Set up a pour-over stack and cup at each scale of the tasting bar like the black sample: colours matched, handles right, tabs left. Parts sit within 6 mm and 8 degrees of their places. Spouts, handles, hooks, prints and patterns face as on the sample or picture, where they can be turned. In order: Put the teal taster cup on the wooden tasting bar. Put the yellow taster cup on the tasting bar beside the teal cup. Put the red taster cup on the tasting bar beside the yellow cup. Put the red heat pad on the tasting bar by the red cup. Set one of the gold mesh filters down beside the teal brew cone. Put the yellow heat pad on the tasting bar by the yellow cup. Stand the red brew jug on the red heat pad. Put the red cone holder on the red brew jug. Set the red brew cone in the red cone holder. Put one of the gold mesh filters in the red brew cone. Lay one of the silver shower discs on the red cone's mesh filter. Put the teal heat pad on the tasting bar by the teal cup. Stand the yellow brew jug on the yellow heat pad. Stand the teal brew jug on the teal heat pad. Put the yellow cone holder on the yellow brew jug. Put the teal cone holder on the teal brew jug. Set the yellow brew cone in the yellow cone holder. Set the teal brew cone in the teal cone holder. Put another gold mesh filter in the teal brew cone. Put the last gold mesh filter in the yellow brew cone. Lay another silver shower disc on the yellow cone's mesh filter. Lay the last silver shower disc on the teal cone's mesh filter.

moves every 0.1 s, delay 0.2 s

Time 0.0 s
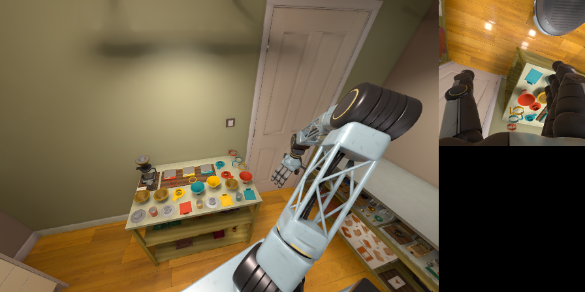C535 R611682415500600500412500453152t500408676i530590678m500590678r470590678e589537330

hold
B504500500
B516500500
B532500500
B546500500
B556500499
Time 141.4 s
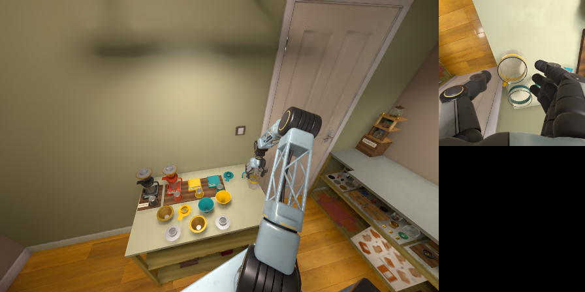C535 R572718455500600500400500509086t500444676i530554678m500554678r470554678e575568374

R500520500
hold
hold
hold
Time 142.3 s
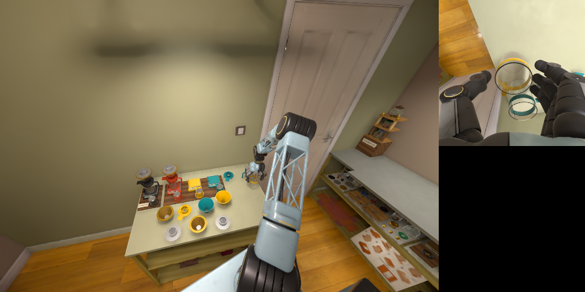C535 R572728455500600500400500509085t500444676i530553678m500553678r470554678e575573377

Rt500501500i500500499m500500499r500500499
Rt500502500i500501500m500500499r500501500
Rt500509498i500498499m500496499r500498499
Rt500520496i500489499m500488499r500489499
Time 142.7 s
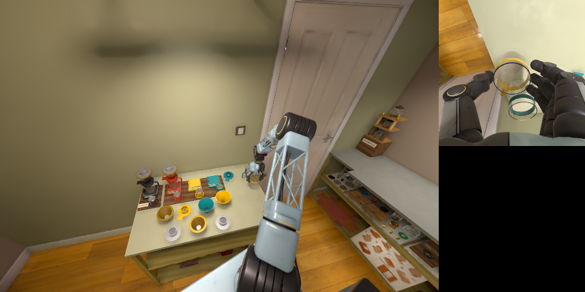C535 R572728455500600500400500509075t500451676i530547678m500549678r470547678e575573377

R500498500t500519496i500489499m500487499
R499485500500501500500t500518497i500489499m500483499r500490499
R499470500500502500500t500518497i500492499m500479498r500491499
R497453499500505500500e497472482
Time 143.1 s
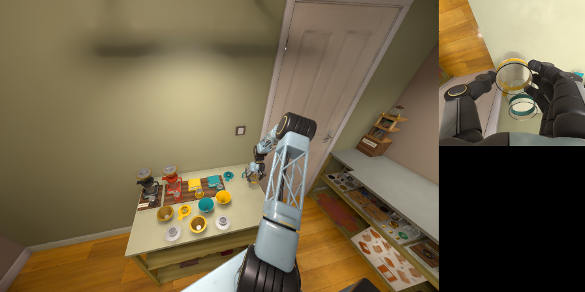C535 R572726455500600500400500509070t500457675i530539677m500550678r470540677e575572376

R495445498500508500500r500493499e494467479
R489442497500510500500t500520496
R481447494499511500500
R465466490499511500500
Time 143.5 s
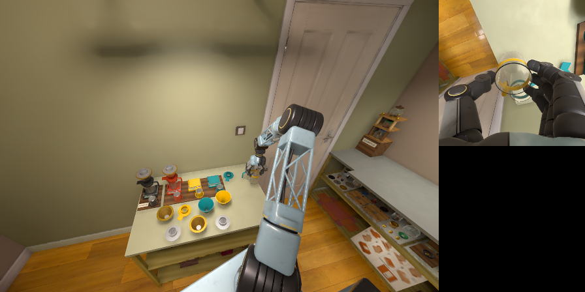C535 R570706454500600501402500519069t500456675i530538677m500549678r470539677e572559368

R452486487499510500500
R443501484500510500500
R442505484500510500500
R443506484500511500500
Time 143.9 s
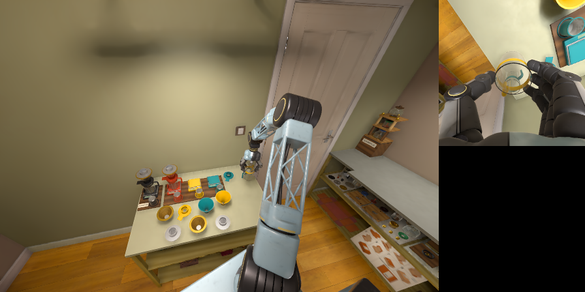C535 R553698449500600500406500533069t500456675i530538677m500549678r470539677e560549364

R443506485499511501500
R442506488499510501500
R442505491500510500500
R441506494500510500500
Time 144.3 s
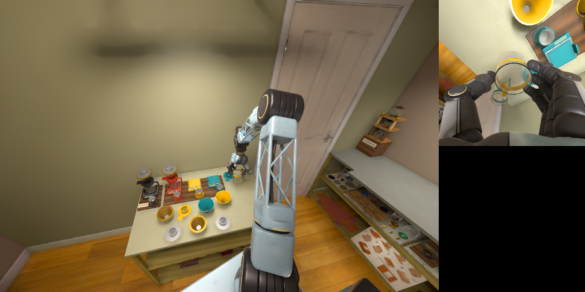C535 R529700443500600500412500547069t500456675i530538677m500549678r470539677e546547365

R440506497500510500500
R442506500500510500500
R441505503500510500500
R441506506500510501500
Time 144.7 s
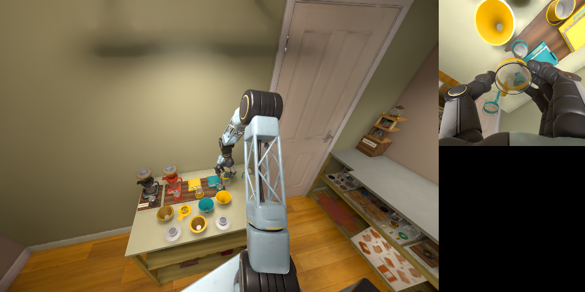C535 R506703442500600500420500560069t500456675i530538677m500549678r470539677e530548367

R442506509500510501500
R443506513501511500500
R443506515501511500500
R443507515500510500500
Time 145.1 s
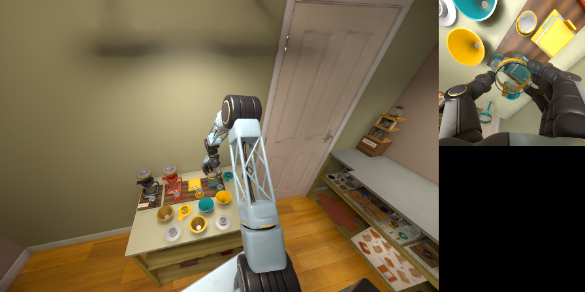C535 R482705445500600500430500571069t500456675i530538677m500549678r470539677e514554371

R444509515500510501500
R447513515501510500500
R451516514501509500500
R463519510501506500500
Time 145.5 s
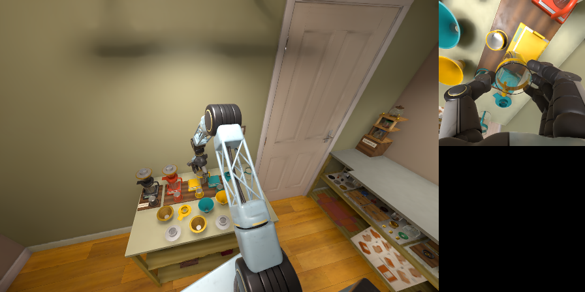C535 R462709451500600500440500580069t500456675i530538677m500549678r470539677e503561374

R479519506501503501500
R492512502501501501500
R498504501
hold
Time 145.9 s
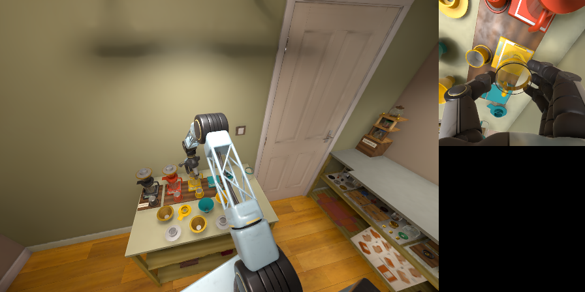C535 R449717454500600500446500584069t500456675i530538677m500549678r470539677e492572377

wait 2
R499500500500501500500e501501501
R498501500501501499500e499502501
R498503500e498503501
R499504500e498503501
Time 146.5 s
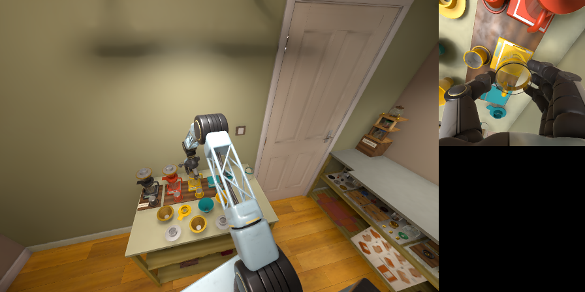C535 R448717455500600501447500585069t500456675i530538677m500549678r470539677e492572378

R500505500e498504502
R501505500
R500506500
R500499500
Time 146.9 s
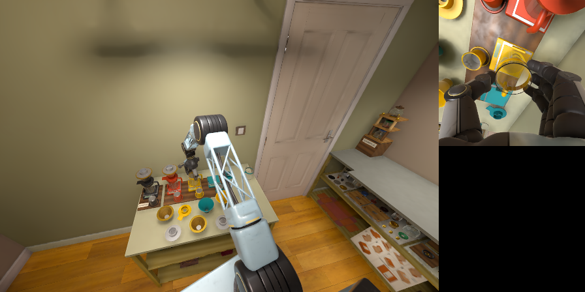C535 R448719455501600501447499585069t500456675i530538677m500549678r470539677e491573378

hold
hold
hold
hold
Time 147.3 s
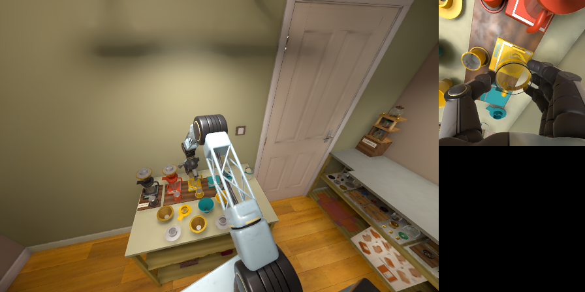C535 R448718455501600501447499585069t500456675i530538677m500549678r470539677e491573378

hold
Rt500510499i500497500m500490499r500497500
Rt500499500i500499500m500499500r500499500
Ri500501500m500501500r500501500
hold
R501499500t500500499i500502500m500501500r500502500
Rm500501500
Rt500496500i500506500m500505500r500506500
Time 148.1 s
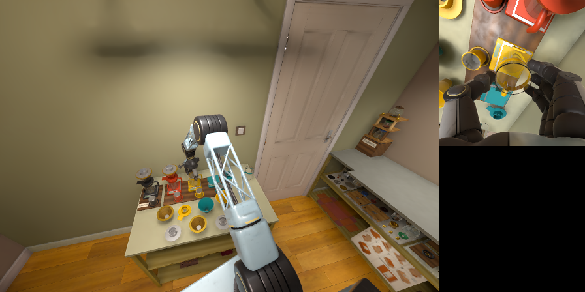C535 R448718455501600501447499585073t500454675i530539677m500550678r470540678e491573378

R500497500t500491500i500512500m500509500r500511500
R500486500t500490501i500513501m500509500r500512501
R503474500499501500500t500493501m500504500
R520471504500502500500
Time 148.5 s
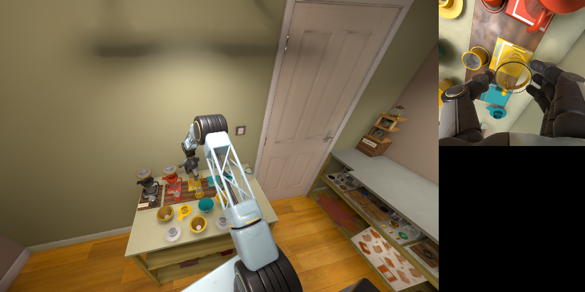C535 R448716455501600501447499585088t500447675i530549678m500558678r470550678e492572377

R539478508500504500500t500499500m500498500r500502500
R553488511500507500500m500497500
R557494512499509500500m500497500
R558500511499510500500m500497500
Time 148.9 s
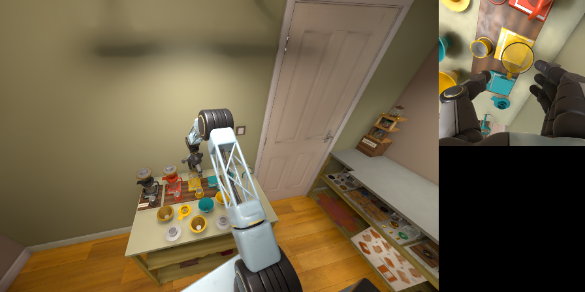C535 R461707458501600502452499587090t500444676i530553678m500558678r470554678e499565375

R558502512499510500500m500497500
R558503512500510500500
R558503512500510500500
R557503512500510500500
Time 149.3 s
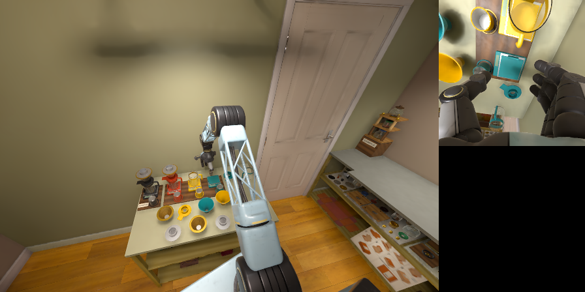C535 R484707462501600501464500593087t500444676i530553678m500555678r470554678e511563377

R557504512500509500500
R557504512500509500500
R558504512500510500500
R558504512500510500500
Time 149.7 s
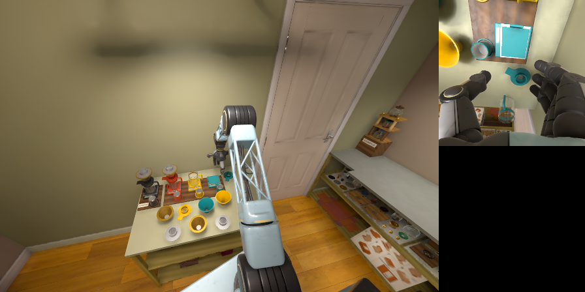C535 R508709467501600500477500597087t500444676i530553678m500554678r470554678e522564380

R558504512500510500500
R557504512500510500500
R557504512500510500500
R557506512500510500500
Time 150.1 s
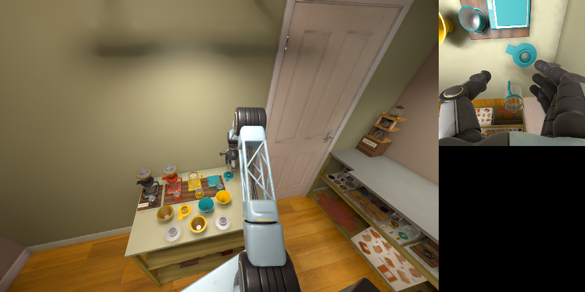C535 R531711472500600500491500600087t500444676i530553678m500554678r470554678e533568383

R557507512500510500500
R555507512500509500500
R552508511501509500500
R541510508501507500500
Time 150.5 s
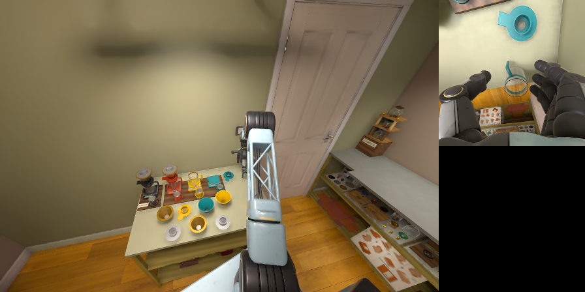C535 R554713477500600499505501600087t500444676i530553678m500554678r470554678e544574386

R528511505500505500500
R514507503500503500500
hold
hold
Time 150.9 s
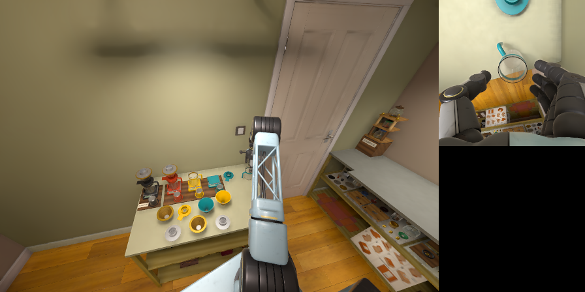C535 R567717480499600499513501599087t500444676i530553678m500554678r470554678e550580388

hold
hold
R499511499
R498522498
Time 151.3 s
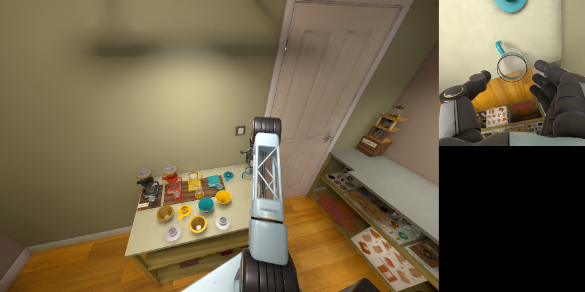C535 R567717480500600500513500599087t500444676i530553678m500554678r470554678e550580388

R497528498500501499500
R499524500
R499514500
hold
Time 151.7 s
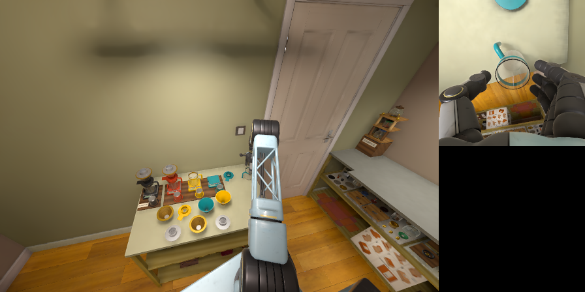C535 R566726479500600500514500599087t500444676i530553678m500554678r470554678e550585390

hold
hold
hold
Rt500502500i500499500m500499500r500499500
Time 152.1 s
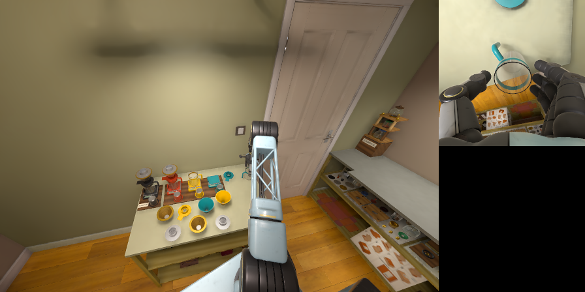C535 R566728479501600500514500599087t500444676i530553678m500554678r470554678e550586391

Rt500505500i500495500m500495500r500495500
Rt500508500i500492500m500492500r500492500
Rt500511500i500489500m500489500r500489500
Rt500506500i500495500m500495500r500495500
Ri500500499m500499500r500500499
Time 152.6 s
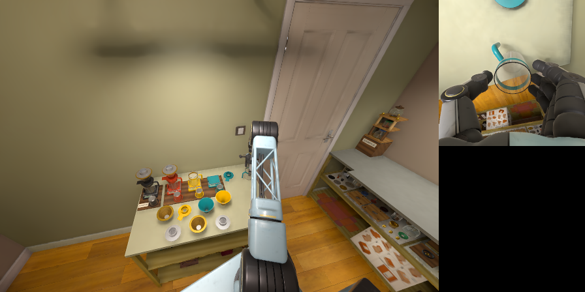C535 R566728479501600500514500599074t500451676i530546678m500548678r470547678e550586391

Rt500509498i500498499m500496499r500498499
Rt500517497i500494499m500491499r500494499
R500499500500499500500i500493499m500490499r500493499
R499495500500495500500t500519497i500490499m500483498r500490499
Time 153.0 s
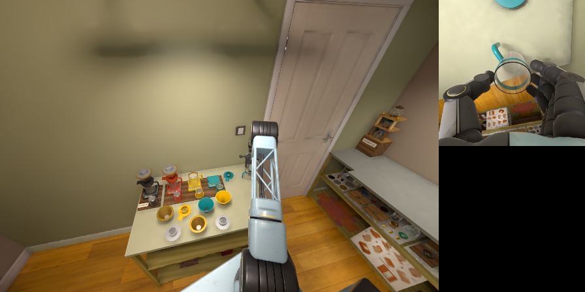C535 R566728479501600500514500599070t500455675i530543677m500548678r470543678e550586391

R497490499500490500500i500490499m500479497r500492499e507493496
R493486498500485500500t500518496i500490499m500478497r500493499e507489494
R490485497500482500500e504488494
R486486497500481500500t500519496e499488495
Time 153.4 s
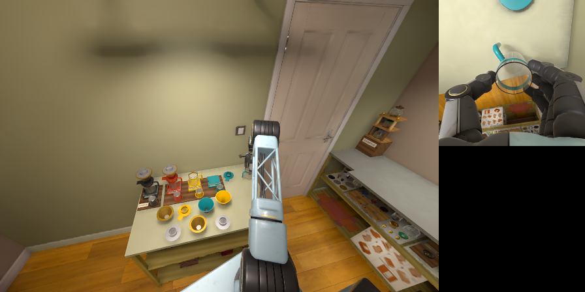C535 R565725479501600500502500600068t500457675i530539678m500549678r470538677e551583389

R484488497500480500500
R482490497500480501500
R482492496500481500500
R482493496500481500500
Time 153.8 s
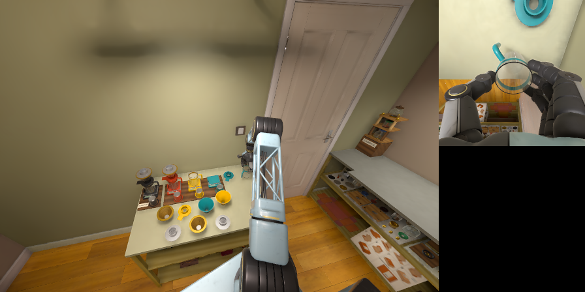C535 R559720478500600500474500597068t500457675i530539678m500549678r470537677e551579387

R481493496499480500500
R481493497499481500500
R482494497500481500500
R481495496500481501500
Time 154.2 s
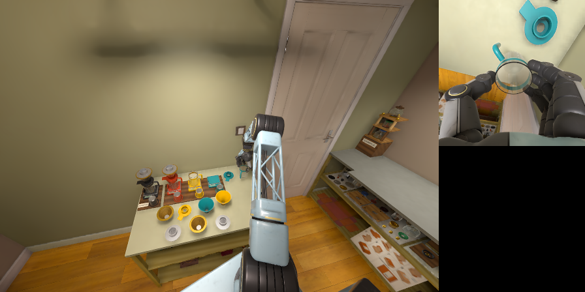C535 R551717476501600500449500586068t500457675i530539678m500549678r470537677e550576386

R482495496500480500500t500518497i500492499m500480498r500495500
R481496496500480500500
R480496496500481500500
R481496496500481500500
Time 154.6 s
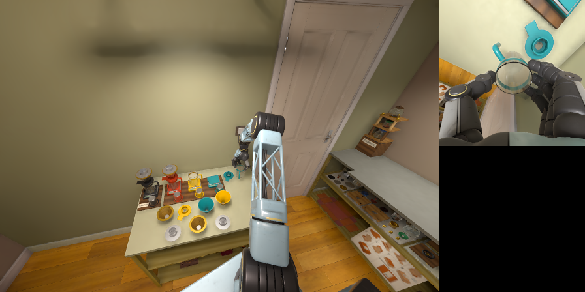C535 R544716475500600500427500568068t500456676i530539678m500548679r470537678e549574385

R482496496500481500500
R481496496500480500500t500518497i500493499m500481497r500496499
R480496497500480501500r500497499
R481496497500481500500t500517497i500494499m500482497
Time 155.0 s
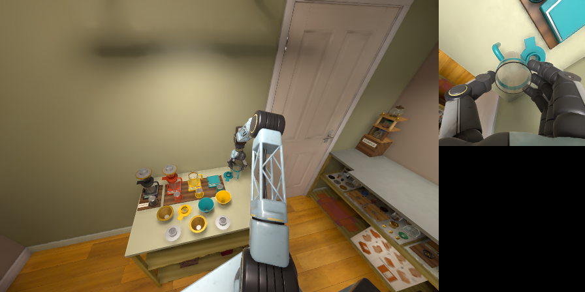C535 R536714473500600500411500546068t500456676i530539678m500548679r470537678e549572384

R481497496500481500500
R480497496500480500500
R481497496500481500500
R482497496500481500500
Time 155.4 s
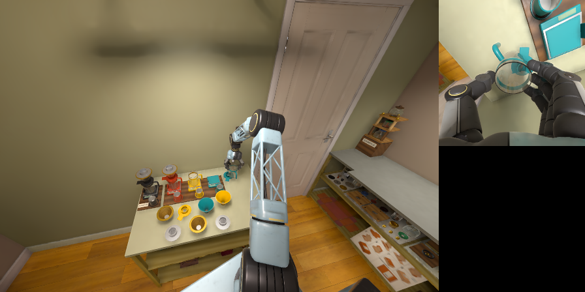C535 R528713472500600500402500519068t500456676i530539678m500548679r470537677e548571384

R481497496500481500500
R481497496500480500500
R480498496500480501500
R481498496500481500500
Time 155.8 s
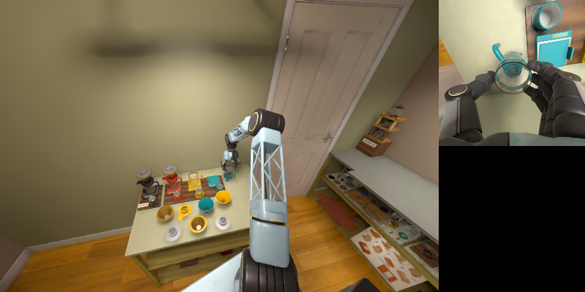C535 R520712471500600501400500492068t500456676i530539678m500548679r470537677e547571383

R481498496500481500500
R480498496500481500500
R481499496499480500500
R481498497500480500500
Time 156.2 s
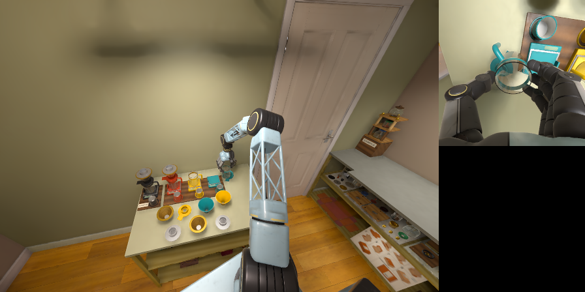C535 R512712469500600501406500465068t500456676i530539678m500548679r470537677e547571384

R481498497500481500500
R481498496500481500500
R481499496500481501500
R481500496500481501500
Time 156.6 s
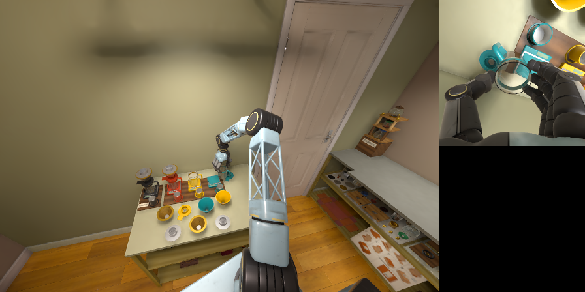C535 R505711468500600500420500440068t500456676i530539678m500548679r470537677e546572384

R481500496500481500500
R481501496500480500500e499506504
R480502497500480500500e500507504
R483503497500481500500e500508504
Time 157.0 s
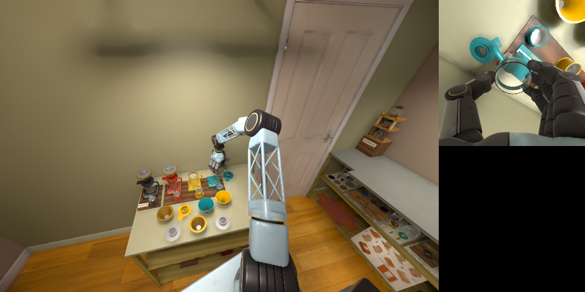C535 R497712466500600500439500421068t500456676i530539678m500548679r470537677e545574385

R483503497500483500500
R484508496500488500500
R486511497500494500500
R492509498
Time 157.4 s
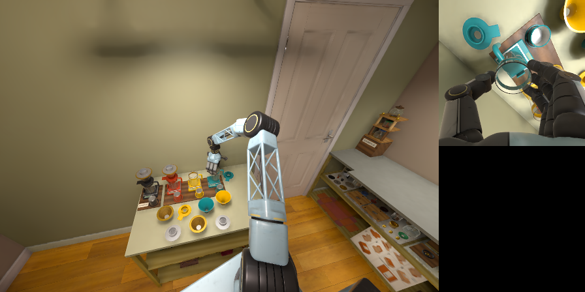C535 R490713465500600500460500408068t500456676i530539678m500548679r470537677e544577387

hold
hold
hold
hold
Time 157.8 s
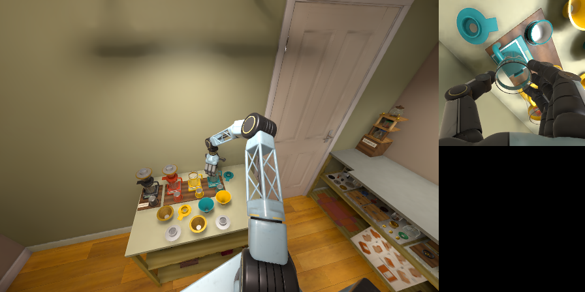C535 R488716464500600500461500408068t500456676i530539678m500548679r470537677e543578388

R500500500500499500500
R501501501
R501503502499498500500
R501504501
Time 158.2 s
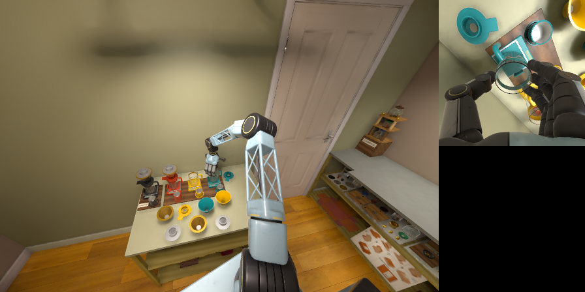C535 R488716465500600500462500408068t500456676i530539678m500548679r470537677e543579388

R500505500
R500506500
R500506500
R500505500
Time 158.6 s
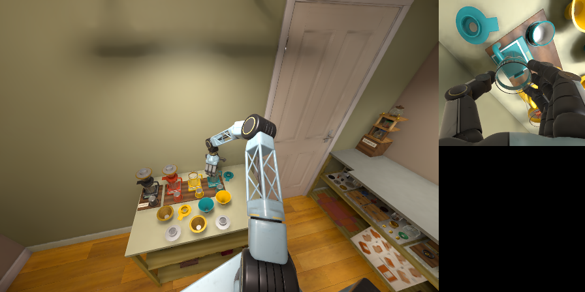C535 R488718465500600499463499407068t500456676i530539678m500548679r470537677e543581389

R500499500
hold
hold
hold
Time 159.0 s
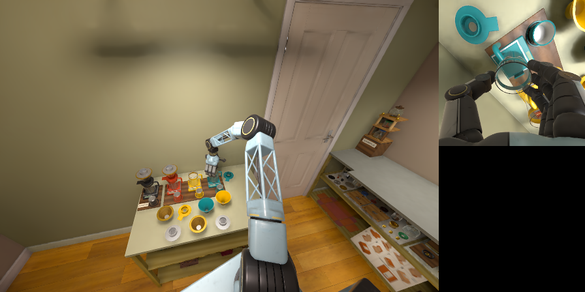C535 R488718465500600499463499407068t500456676i530539678m500548678r470537677e543581389

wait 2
Rt500509499i500497499m500491499r500498500
Rt500501500i500499500m500499500r500499500
Rt500499500i500501500m500501500r500501500
Rr500501500
Rt500499500i500501500m500501500r500502500
Ri500502500m500501500r500502500
Rt500495500i500506500m500505500r500506500
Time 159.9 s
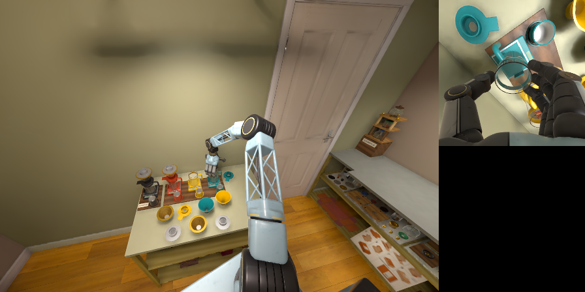C535 R488718465500600499463499407073t500454676i530540678m500550678r470539677e543581389

R500497500t500491500i500513500m500508500r500513500
R500486499t500490500i500513501m500509500r500514501
R499474498500501500500t500493500m500505500
R493470489500504500500i500503500m500501500
R486474480500508500500t500499500m500498500
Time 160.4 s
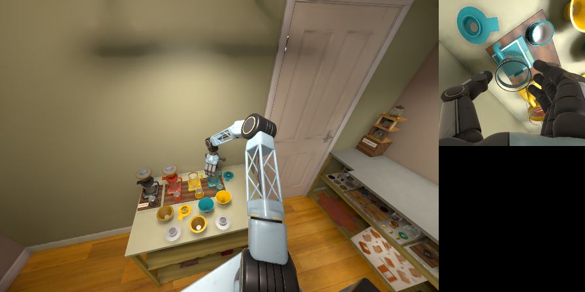C535 R488713465500600499463499407090t500445676i530553679m500559679r470553678e543577387

R481485475500513500500
R481494475500517500500m500497500
R483501476499519500500m500497500
R483503477500520500500
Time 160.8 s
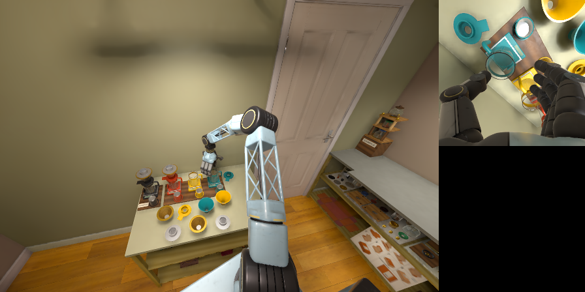C535 R482706456500600500448500415090t500444676i530554678m500557678r470554678e539568382

R483504476500520500500
R482504476500520500500
R483505477499520500500
R483505477499519500500
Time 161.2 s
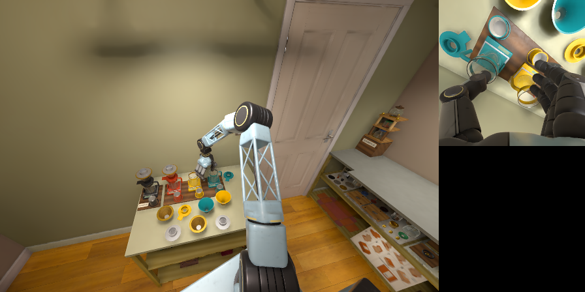C535 R474707446499600500426500433088t500444676i530554678m500555678r470554678e531562379

R483505477500519500500
R483506477500520500500
R483507477500520500500
R483507478500519500500
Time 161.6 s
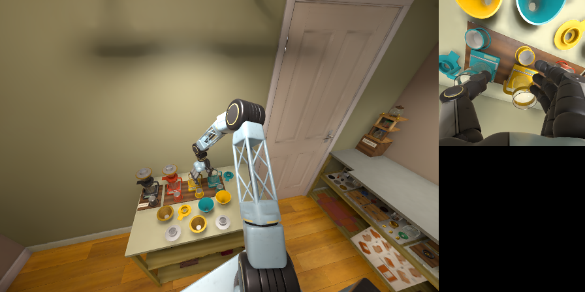C535 R468710437499600500410499456087t500444676i530554678m500555678r470554678e522558376

R483508476500519500500
R483507477500519500500
R483507477499520500500
R484507478499520500500
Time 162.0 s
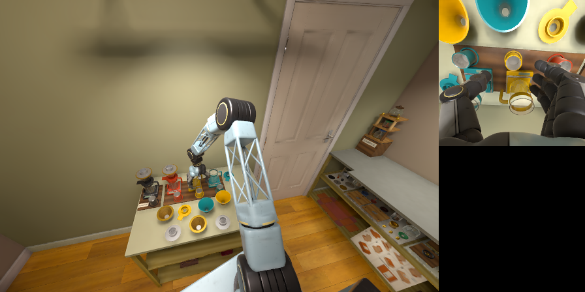C535 R462713429499600500402499479087t500444676i530554678m500555678r470554678e515556373

R483508477500520500500
R483509477500519500500
R483509477500519500500
R484509478500519500500
